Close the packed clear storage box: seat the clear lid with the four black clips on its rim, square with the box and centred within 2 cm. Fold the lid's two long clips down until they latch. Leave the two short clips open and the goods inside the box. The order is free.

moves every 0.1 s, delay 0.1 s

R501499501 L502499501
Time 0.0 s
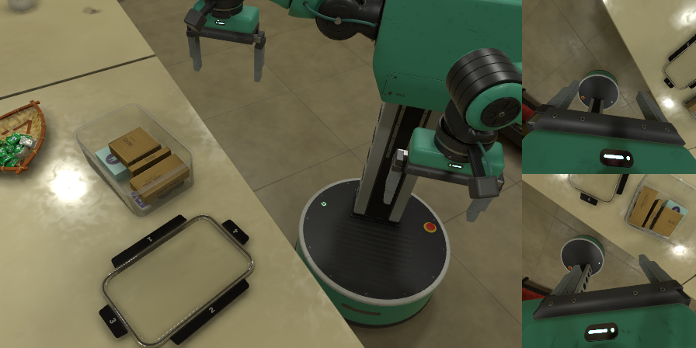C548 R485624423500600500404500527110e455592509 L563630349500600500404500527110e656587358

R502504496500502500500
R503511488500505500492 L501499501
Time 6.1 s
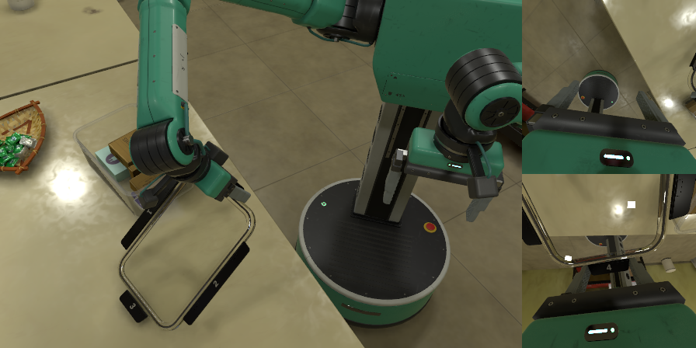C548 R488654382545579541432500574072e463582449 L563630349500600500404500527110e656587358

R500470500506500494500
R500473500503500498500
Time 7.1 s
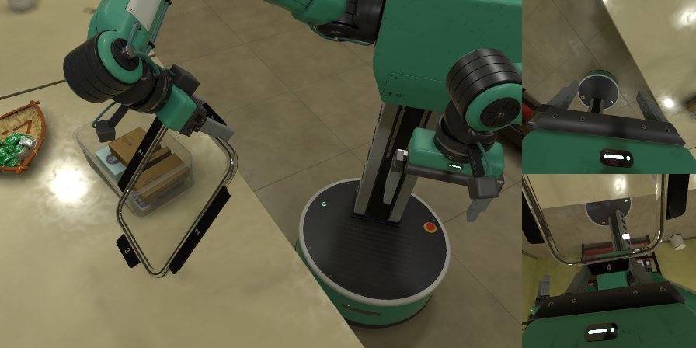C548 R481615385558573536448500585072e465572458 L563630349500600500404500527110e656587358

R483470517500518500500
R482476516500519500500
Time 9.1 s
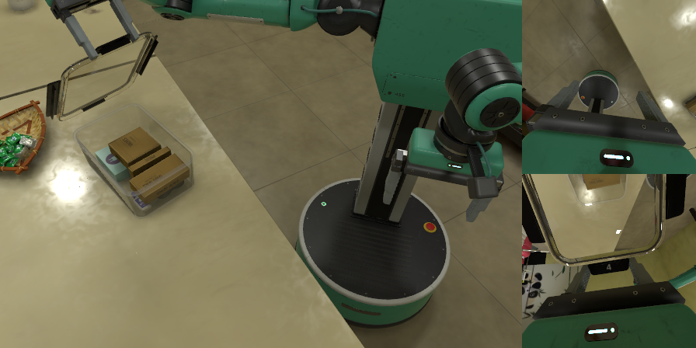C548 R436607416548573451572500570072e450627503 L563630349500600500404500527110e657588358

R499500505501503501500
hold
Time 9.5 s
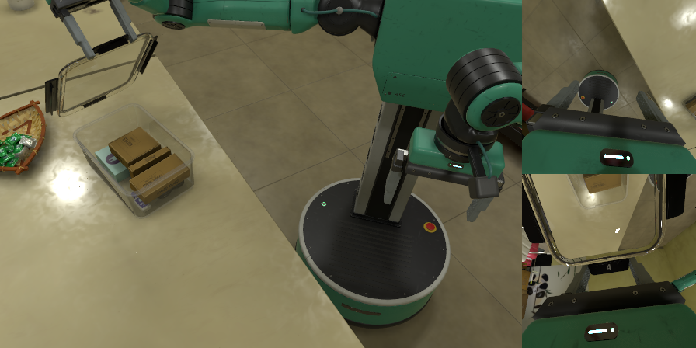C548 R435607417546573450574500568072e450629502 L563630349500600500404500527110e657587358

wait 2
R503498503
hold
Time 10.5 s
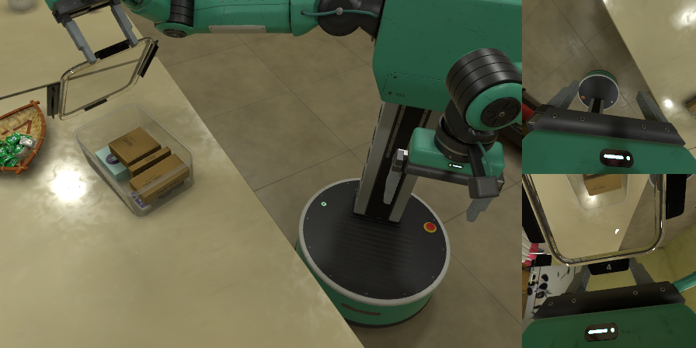C548 R435611418546573450574500568072e450633500 L563630349500600500404500527110e657587358

R501522502e503515503
R503519500501501501500e503511505
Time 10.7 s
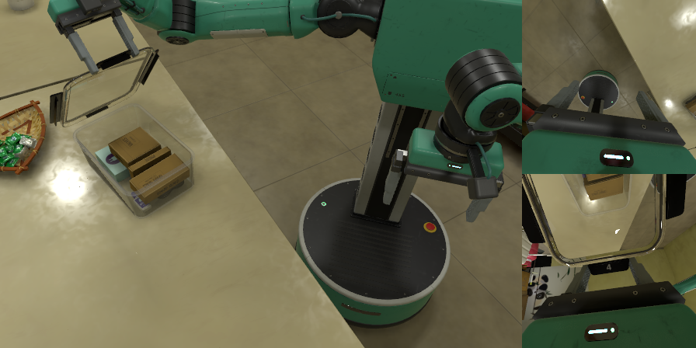C548 R434618418546573450574500568072e451640501 L563630349500600500404500527110e657587358

R506517497e503505510
R509515493501500501500e502499510
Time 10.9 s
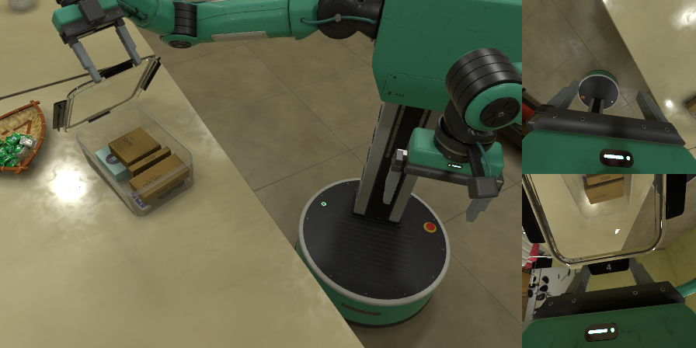C548 R435623417545574450574500567072e452642503 L563630349500600500404500527110e657588358

R513516489503499502500e501495509
R516520485504500504500e500494506
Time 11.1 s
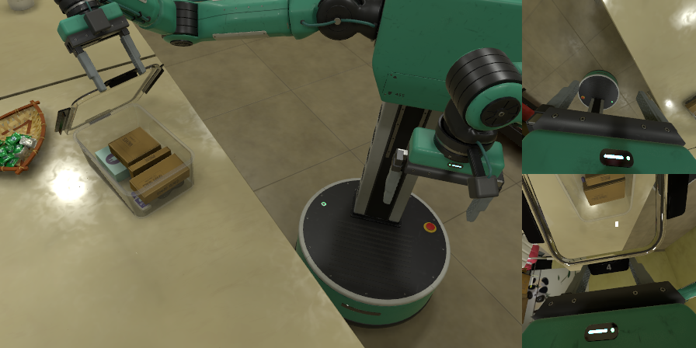C548 R437625416545575451574500567072e452642504 L563630349500600500404500527110e657587358

R518524483506500506500
R519527483509500508500
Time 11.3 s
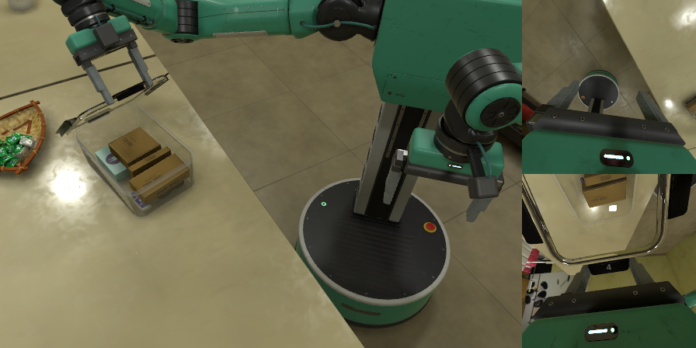C548 R441632411541580455574500568072e452640505 L563630349500600500404500527110e657588358

R517530484511500510500
R516531486512500511500
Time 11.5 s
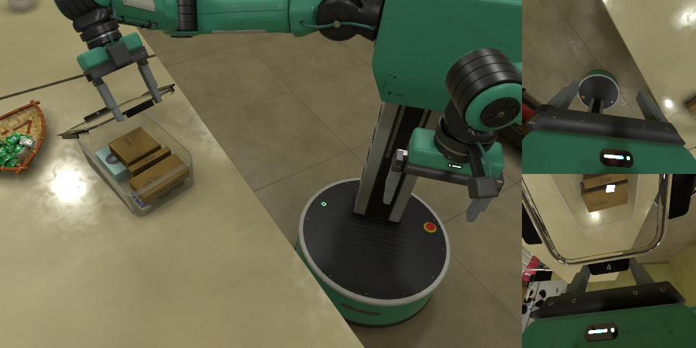C548 R445639407534586463574500568072e451635506 L563630349500600500404500527110e657588358

R515532488512500511500
R513534489512500511500
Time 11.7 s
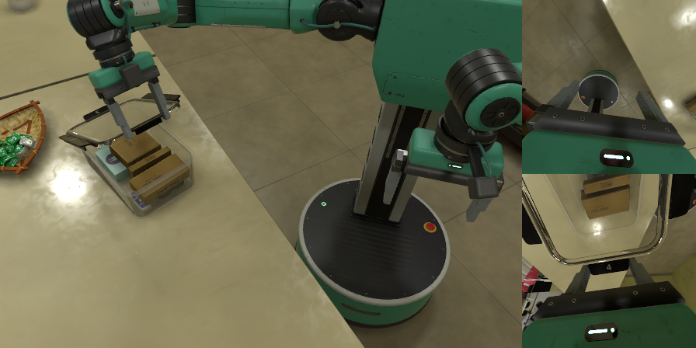C548 R448647404527592471573500568072e450626506 L563630349500600500404500527110e657588358

R511535491511500511500
R509535493511501510500
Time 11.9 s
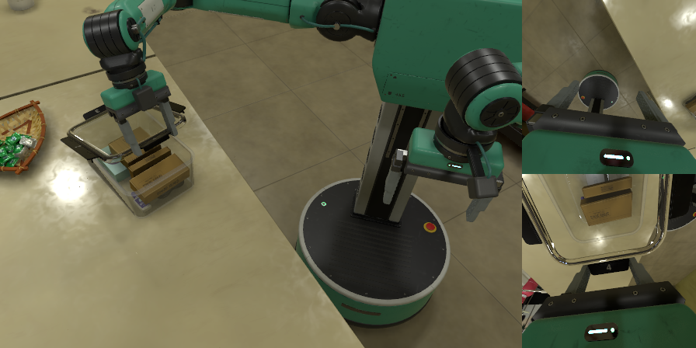C548 R450655401518596480573500568072e450611505 L563630349500600500404500527110e657587358

R508536494512501510500
R507535495511500510500
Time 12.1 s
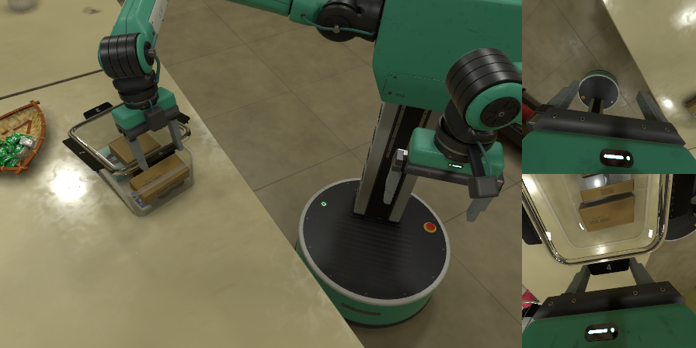C548 R452663400511599489574500568072e452598498 L563630349500600500404500527110e656587358

R506530497509500509500
R504523498506500506500
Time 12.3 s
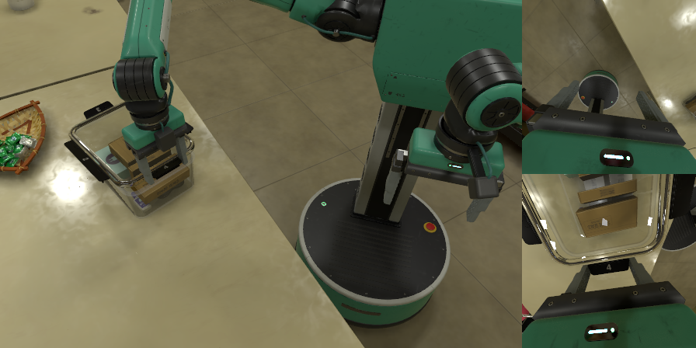C548 R453671398504600496574500568072e453591491 L563630349500600500404500527110e656588358

R503516500504500504500
R502510501
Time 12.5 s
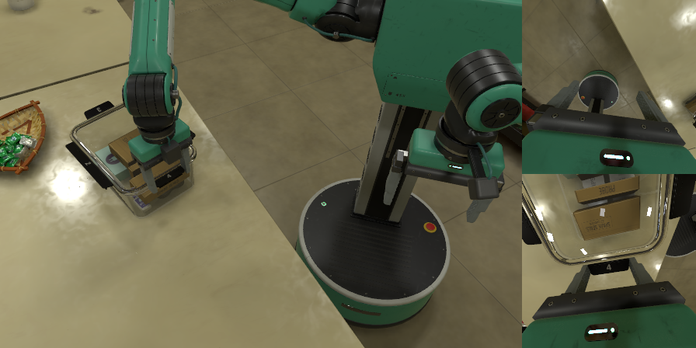C548 R453675398500600500574500568072e453589487 L563630349500600500404500527110e656587358

R502504501501500501500
hold
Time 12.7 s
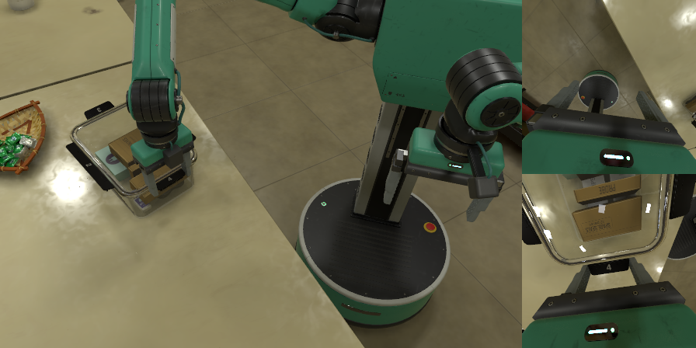C548 R453676398499600500573500568072e453588486 L564630349500600500404500527110e656587358

hold
R501502501499500499516
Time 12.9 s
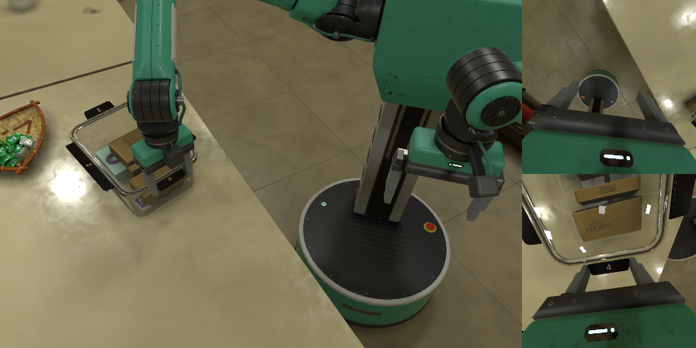C548 R453676398499600501573500568072e453588485 L564630349500600500404500527110e656587358

hold
hold
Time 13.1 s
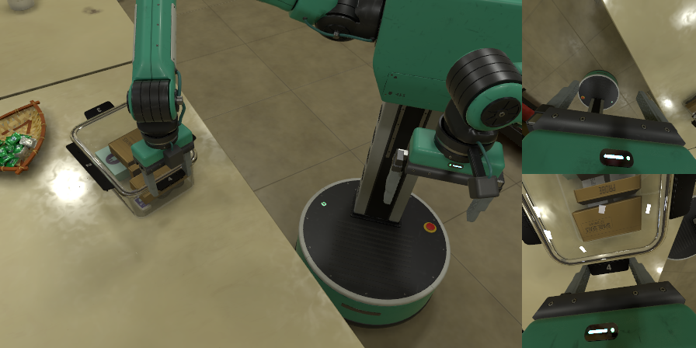C548 R453677398500600500573500568089e453589486 L563630349500600500404500527110e656588358

hold
R502496501
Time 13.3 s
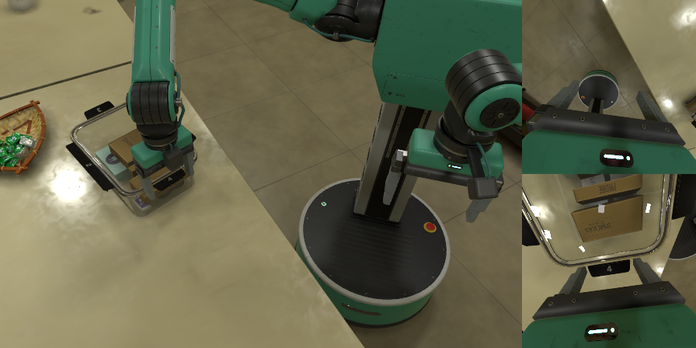C548 R453677398500600500573500568088e453589486 L563630349500600500404500527110e656588358

R503487500
R501479499500500500483e501497500
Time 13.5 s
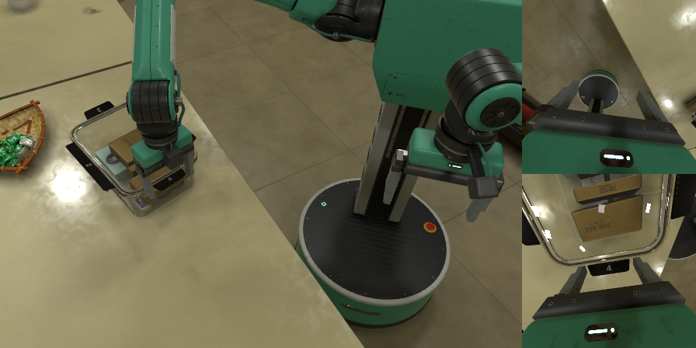C548 R454675398500600500573500568088e453588486 L563630349500600500404500527110e656587358

R489477501
R474480505500500500468
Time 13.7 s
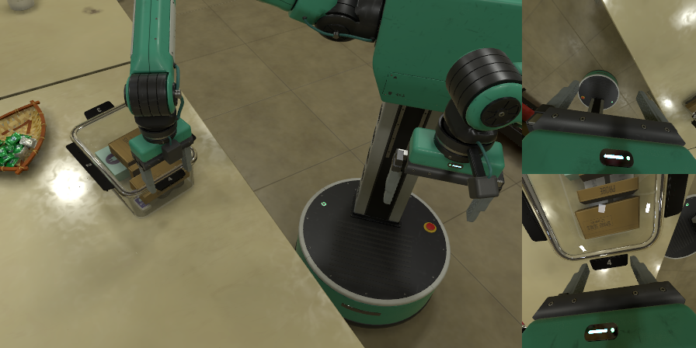C548 R452670398500600500573500568071e453588488 L564630349500600500404500527110e656587358

R461488507
R454496509500500500470
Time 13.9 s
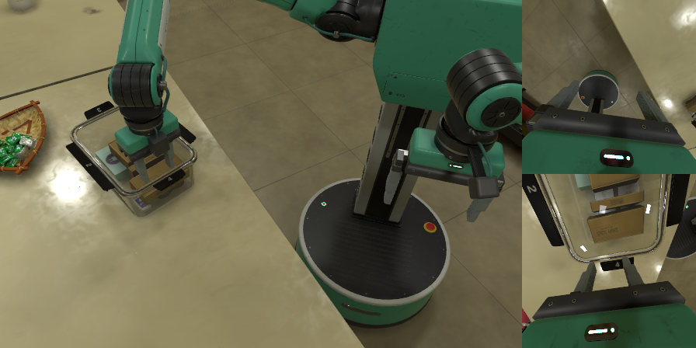C548 R443667399500600500573500568046e453590490 L563630349500600500404500527110e656587358

R451500509
R451500509500500501474
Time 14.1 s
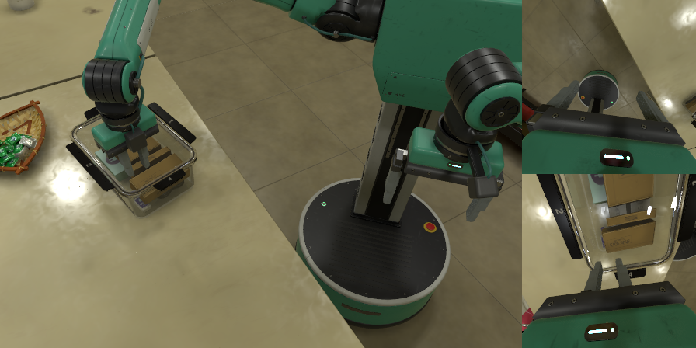C548 R432667401501600500573500568021e452592490 L563630349500600500404500527110e656587358

R451500510
R452501510
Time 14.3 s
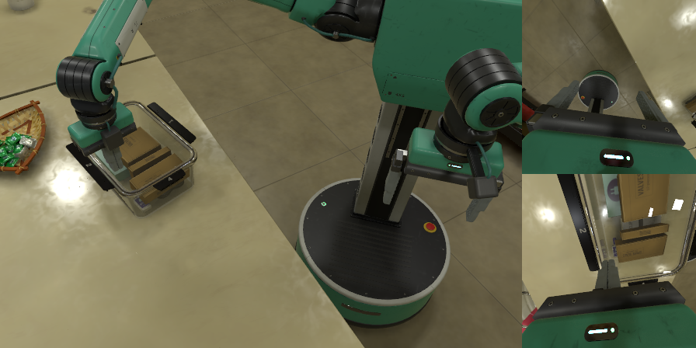C548 R420668403500600500573500568000e452593489 L563630349500600500404500527110e657587358

R459507508
R468515507
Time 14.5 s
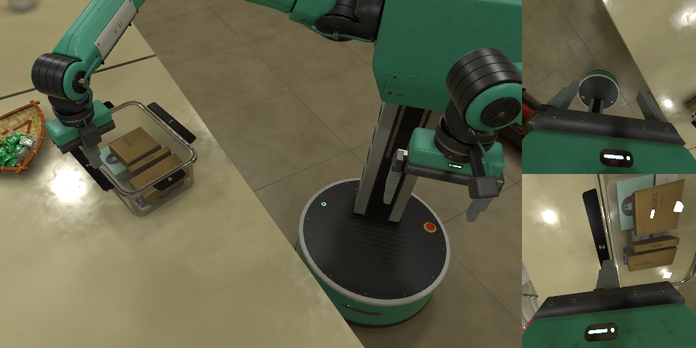C548 R411669404501600500573500568000e452594487 L563630349500600500404500527110e657587358

R484519505
R499519504
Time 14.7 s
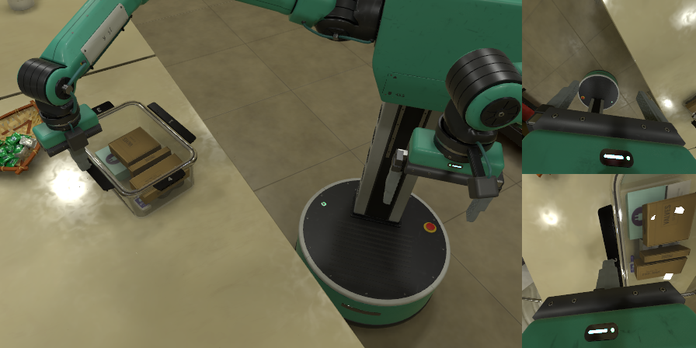C548 R406674405500600500573500568000e451595485 L563630349500600500404500527110e657587358

R506512506
R508504508
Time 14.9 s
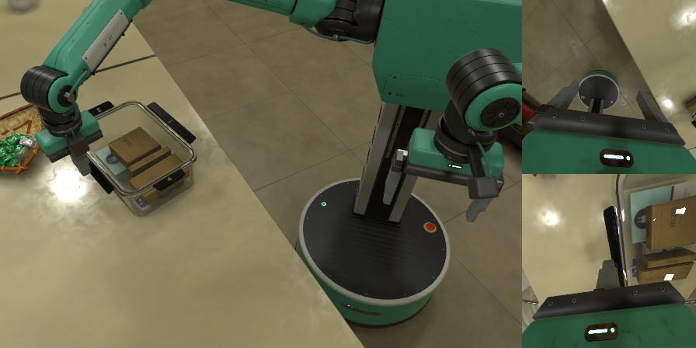C548 R407677406500600500573500568000e451596486 L563630349500600500404500527110e657587358

R507500505
R503498501
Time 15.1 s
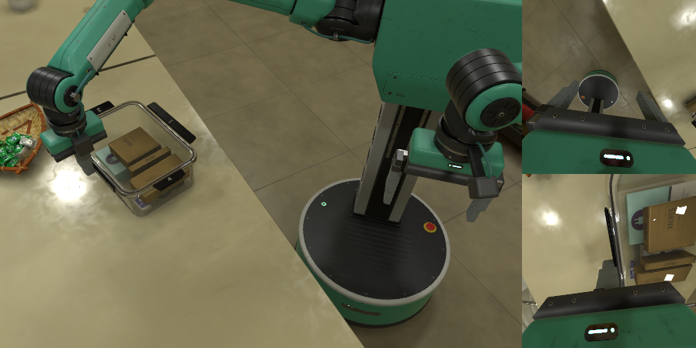C548 R408677408500600500573500568000e451597488 L563630349500600500404500527110e657587358

R497493496
R494486494
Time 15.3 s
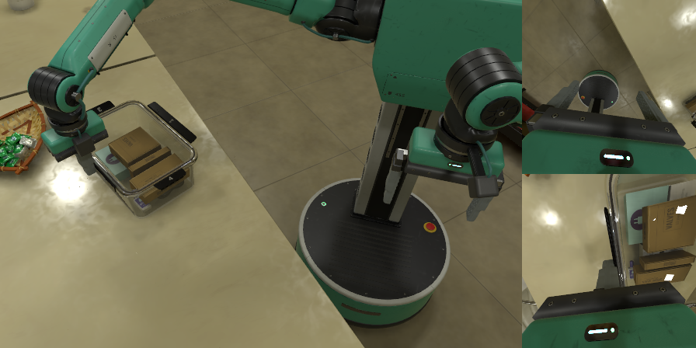C548 R407677407500600500573500568000e451596486 L563630349500600500404500527110e657587358

R503477503e501497504
R516472515e500505525
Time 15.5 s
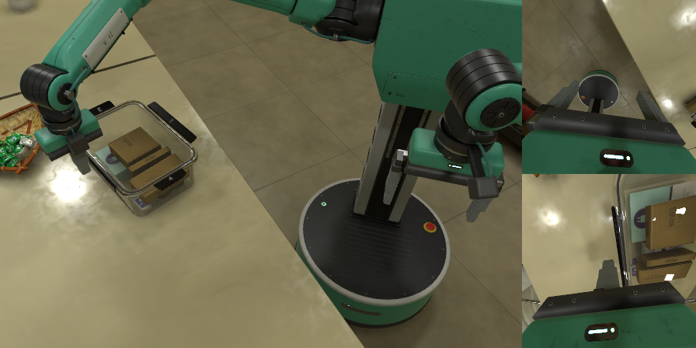C548 R407672406500600500573500568000e451595487 L563630349500600500404500527110e657587358

R526480525e497530541
R533492530e495564545
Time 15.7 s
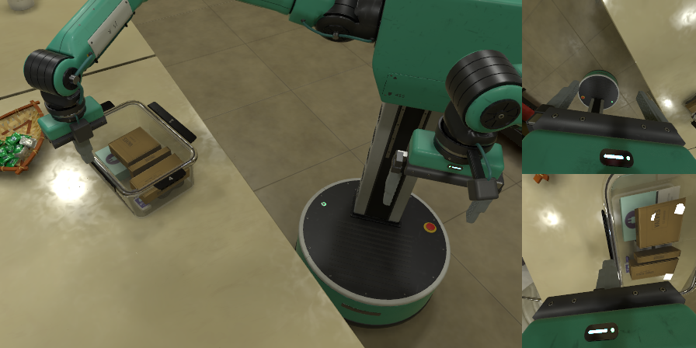C548 R412667412499600500573501568000e451602497 L564630349500600500404500527110e657587358

R535499530e498587537
R535500530e506585525
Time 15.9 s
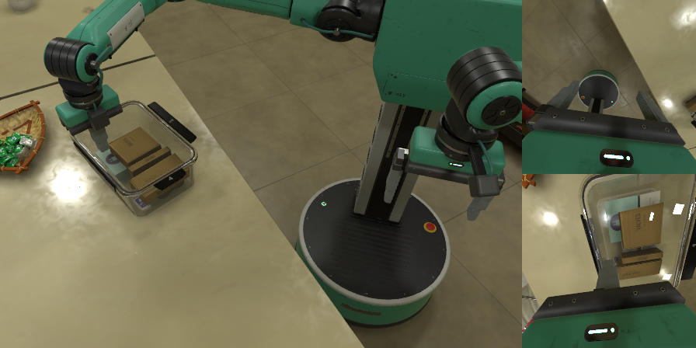C548 R420667418500600499573501568000e450622506 L563630349500600500404500527110e657587358

R537500532e512568520
R540500537e516548525
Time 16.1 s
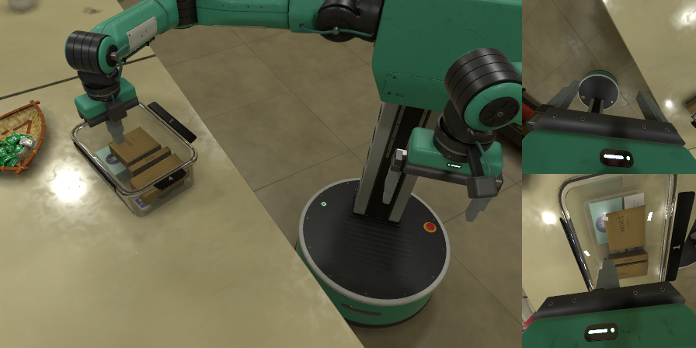C548 R427667425500600499574501568000e453639511 L563630349500600500404500527110e657588358

R543500540e517529529
R544500541e518516535
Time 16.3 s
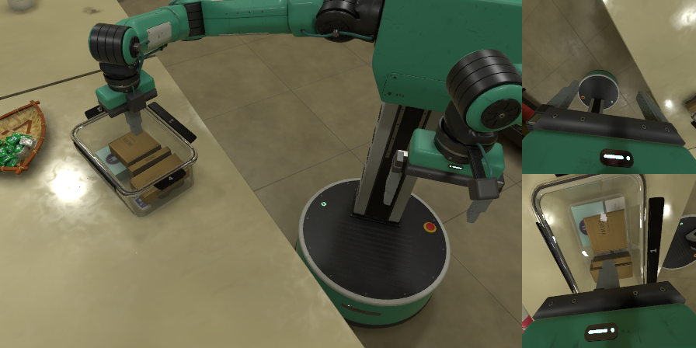C548 R436668433500600499574501568000e457647518 L564630349500600500404500527110e657588358

R541502539e518506537
R531510529e515498532
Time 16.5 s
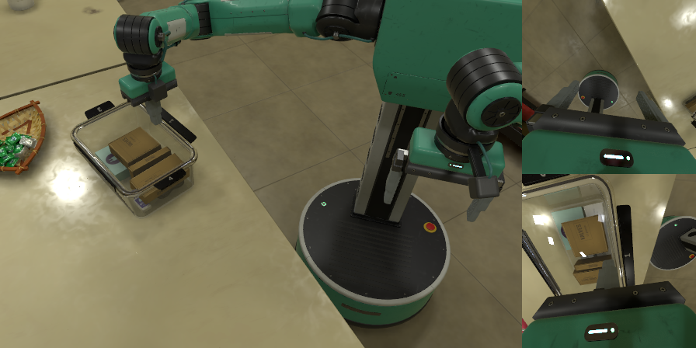C548 R445668442499600499574501568000e461650526 L563630349500600500404500527110e656588358

R519518517e511498522
R508520507e507501512
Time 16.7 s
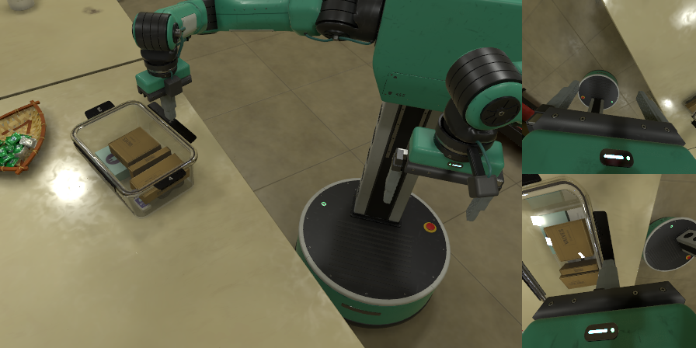C548 R449672446500600500574501568000e464649532 L564630349500600500404500527110e656588358

R501517500e502500504
R497511496
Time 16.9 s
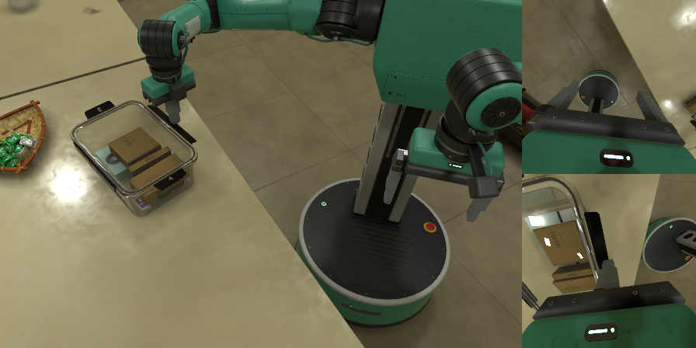C548 R449675446500600500574500568000e465650533 L564630349500600500404500527110e656588358

R495505495
R496500497
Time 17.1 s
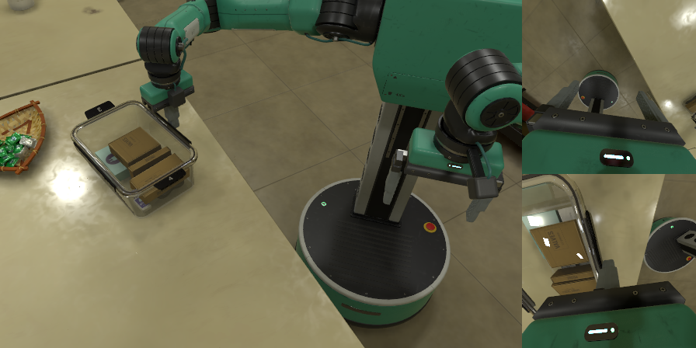C548 R448678444500600500574500568000e464649532 L563630349500600500404500527110e656588358

hold
hold
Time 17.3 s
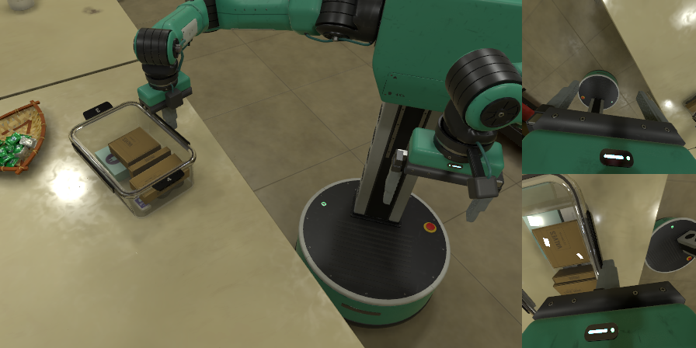C548 R448678444500600500574500568000e464649532 L563630349500600500404500527110e656588358

hold
R506495505
R511489510
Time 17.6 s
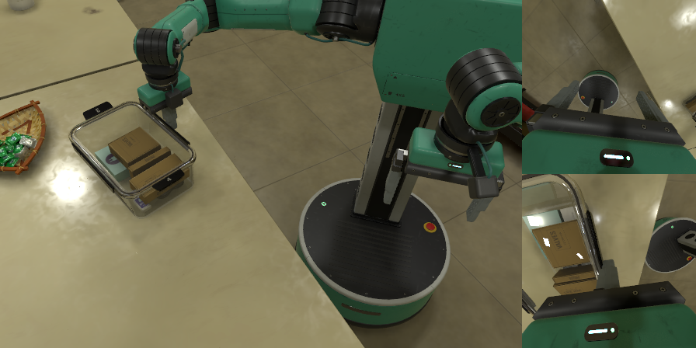C548 R448677444500600500574500568000e464649532 L563630349500600500404500527110e656588358

R511476510
R508465506500500500539
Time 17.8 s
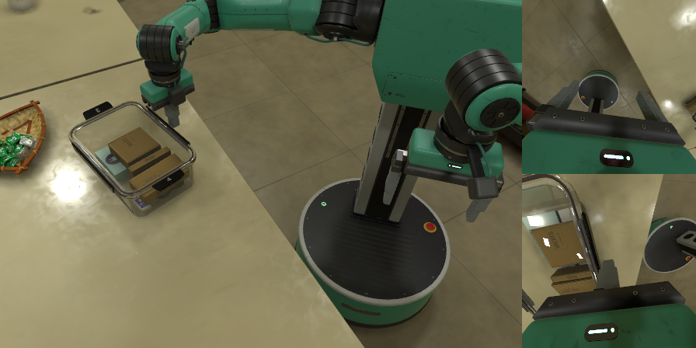C548 R450674447500600500574500568000e465650533 L563630349500600500404500527110e656588358

R504460504e491483493
R502458503500500500540e490468498
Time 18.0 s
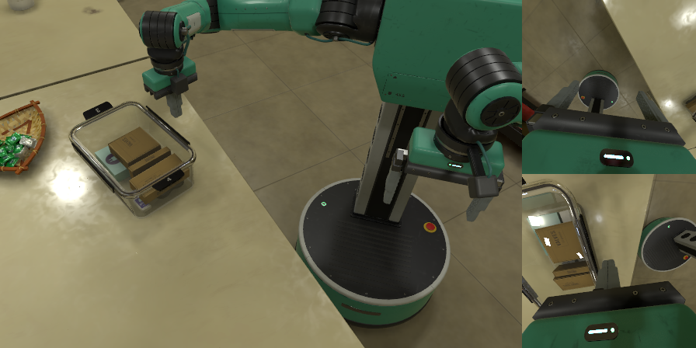C548 R451668447500600500574500568010e464650532 L564630349500600500404500527110e656588358

R503459503501500500540e490461499
R504461503501500500540e492462499
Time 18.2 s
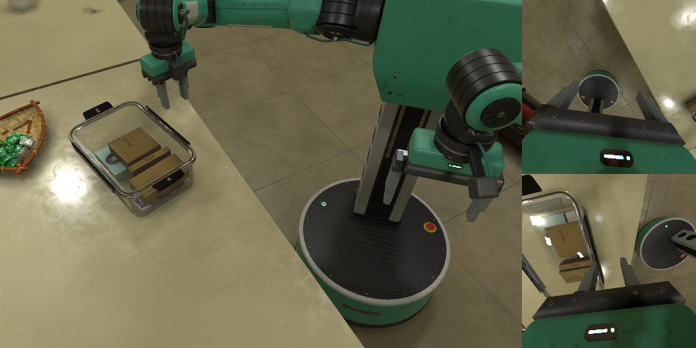C548 R451657448500600500574500568060e462639532 L563630349500600500404500527110e656588358

R503470501500500500539e495471499
R502482500499499500500e498484500
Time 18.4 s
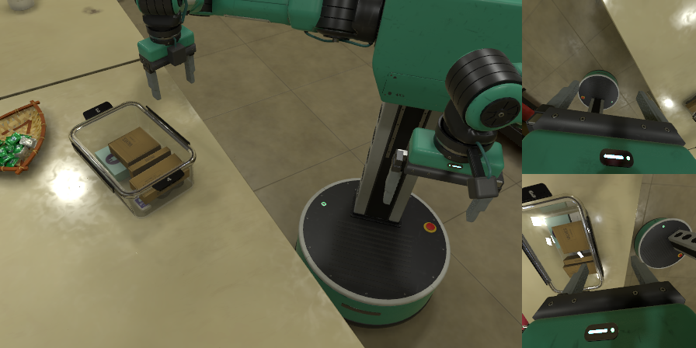C548 R452649448500600500574500568100e461633532 L563630349500600500404500527110e656588358

R501491500
hold
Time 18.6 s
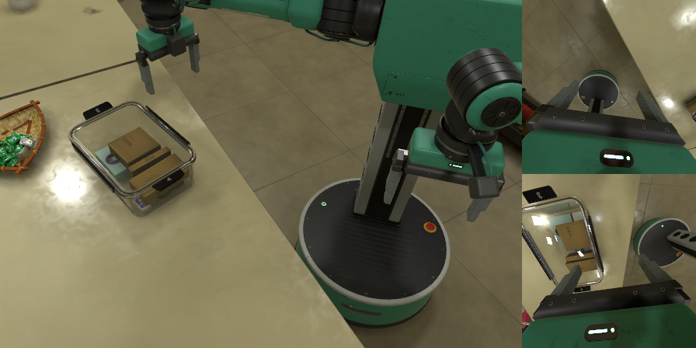C548 R452646448500600499573500568110e460631532 L564630349500600500404500527110e656587358

hold
hold
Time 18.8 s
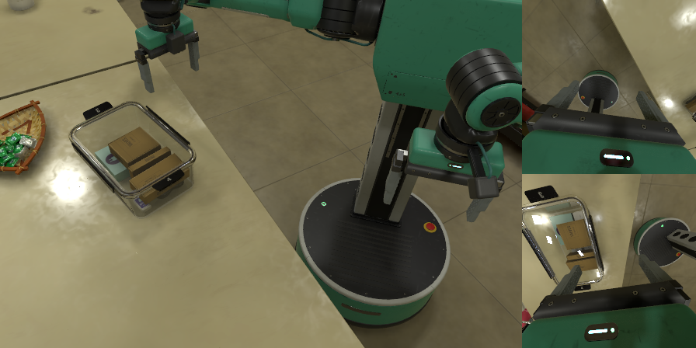C548 R452646448500600499573500568110e460631532 L563630349500600500404500527110e656587358

hold
hold
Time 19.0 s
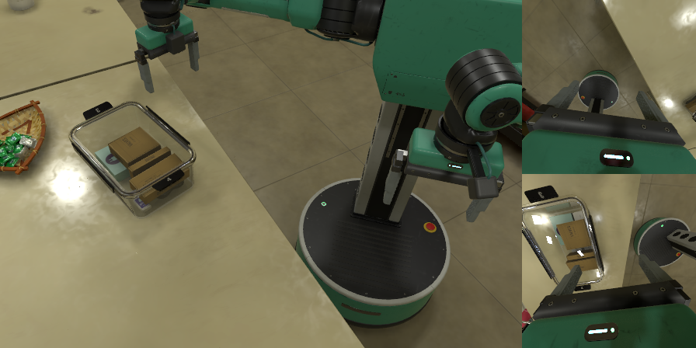C548 R452646448500600499573500568110e460631532 L563630349500600500404500527110e657587358

hold
hold
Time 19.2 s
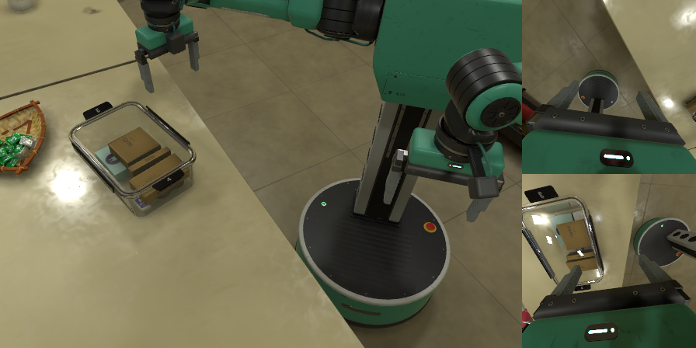C548 R452646448500600499573500568110e460631532 L563630349500600500404500527110e657587358

hold
hold
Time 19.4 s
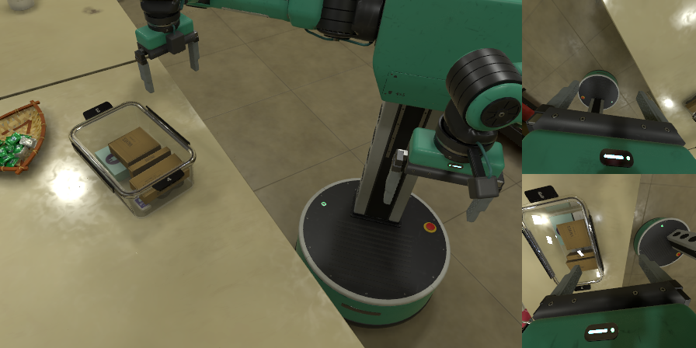C548 R452646448500600499573500568110e460631532 L563630349500600500404500527110e657587358

hold
hold
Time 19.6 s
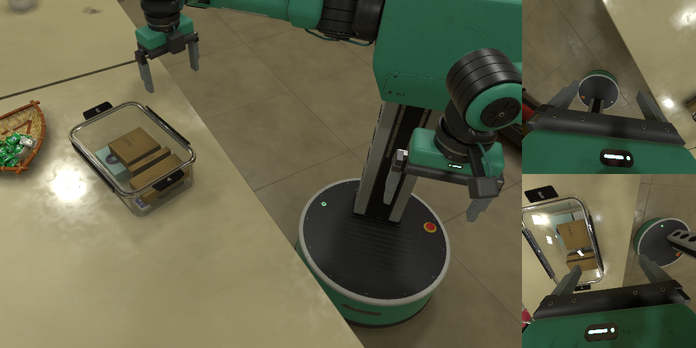C548 R452646448500600499573500568110e460631532 L563630349500600500404500527110e657587358

done
